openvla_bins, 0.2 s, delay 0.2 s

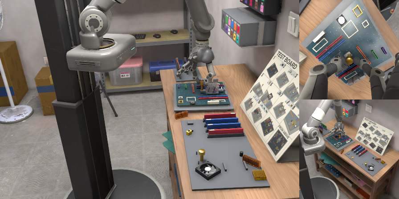R 254 -92 1513, 7 89 45, -71 -27 65, 19, tips 0 -22 176, 30 125 157, 0 21 179, -30 125 157. Base. Camera 717, -7 -89 -46

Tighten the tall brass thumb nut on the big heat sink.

128 128 128 134 199 165 3 128 135 124 128 125 130 128 118 121 128 123 131 128 128 128
